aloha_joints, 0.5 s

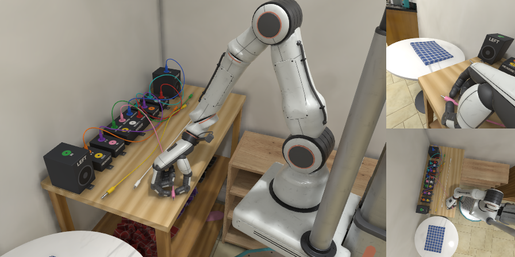R joints -1 18 137 -90 -52 87, 406 195 837, -32 28 -91, 64 77 2, 1, tips 25 49 153, 26 83 155, 9 61 101, -14 57 91, -30 56 82. Torso joints 503. Base. Camera -112 773 1620, 50 -67 -55, -80 -60 1
[-0.023, 0.312, 2.389, -1.577, -0.914, 1.520, 0.01, 0.025, 0.049, 0.153, 0.026, 0.083, 0.155, 0.009, 0.061, 0.101, -0.014, 0.057, 0.091, -0.030, 0.056, 0.082, 0.503, 0.000, 0.000, 0.000]

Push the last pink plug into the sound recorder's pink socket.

[-0.023, 0.318, 2.388, -1.570, -0.913, 1.511, 0.06, 0.023, 0.044, 0.156, 0.025, 0.087, 0.157, 0.009, 0.062, 0.105, -0.014, 0.057, 0.094, -0.030, 0.056, 0.085, 0.503, 0.000, 0.000, 0.000]
